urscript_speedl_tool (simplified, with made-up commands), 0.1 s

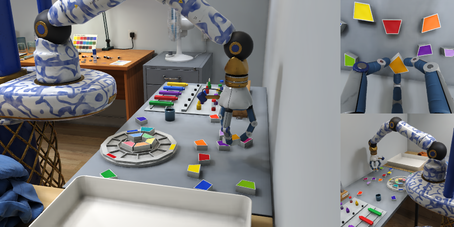R 171 396 875, 0 100 0, 54 0 84, 35, tips 0 -26 146, 21 12 146, -23 13 146. Base. Camera 1253, 0 35 94, 100 1 0

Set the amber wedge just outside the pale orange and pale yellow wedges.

speedl(in_tool([0.109, -0.092, -0.002, 0.00, 0.01, 1.87]), a=5)
rq_move(220)
set_thumb([0.000, 0.000, 0.000])
set_index([0.000, 0.000, 0.000])
set_middle([0.009, -0.001, 0.000])
set_base([0.000, 0.000, 0.00])
